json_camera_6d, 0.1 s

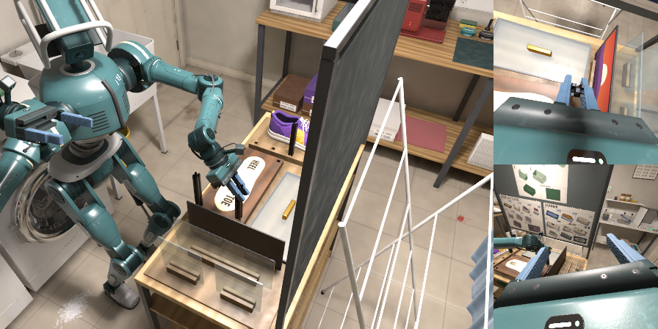R -383 -76 845, 98 21 -7, -15 39 -91, 110. L -12 89 1139, 55 77 33, -45 60 -66, 18. Base. Camera 1028, 2 -73 -69
{"right": {"position": [-0.383, -0.076, 0.845], "rotation": [0.164, -0.897, -0.410, -0.146, 0.390, -0.909], "gripper": 0.110}, "left": {"position": [-0.012, 0.089, 1.139], "rotation": [0.705, -0.215, -0.676, -0.448, 0.604, -0.659], "gripper": 0.018}, "base": [0.000, 0.000, 0.000]}

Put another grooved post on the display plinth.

{"right": {"position": [-0.383, -0.076, 0.845], "rotation": [0.164, -0.897, -0.410, -0.145, 0.389, -0.909], "gripper": 0.110}, "left": {"position": [-0.013, 0.093, 1.143], "rotation": [0.704, -0.214, -0.677, -0.449, 0.604, -0.659], "gripper": 0.001}, "base": [0.000, 0.000, 0.000]}
